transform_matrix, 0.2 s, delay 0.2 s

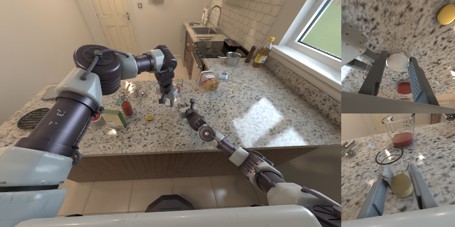R 699 -105 55, 93 23 -29, 25 -97 2, 40. L 635 -13 115, 15 -8 -99, 55 83 1, 40. Camera 136 -5 597, 66 -3 -75, -4 -100 0
right matrix: 0.278 0.249 0.928 0.699 0.087 -0.968 0.234 -0.105 0.957 0.016 -0.291 0.055; gripper: 0.040
left matrix: -0.822 0.550 0.148 0.635 0.545 0.835 -0.081 -0.013 -0.168 0.014 -0.986 0.115; gripper: 0.040

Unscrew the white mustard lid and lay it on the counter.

right matrix: 0.298 0.244 0.923 0.700 0.074 -0.970 0.232 -0.109 0.952 -0.001 -0.307 0.036; gripper: 0.064
left matrix: -0.640 0.767 0.038 0.637 0.767 0.641 -0.030 0.022 -0.047 0.010 -0.999 0.063; gripper: 0.001
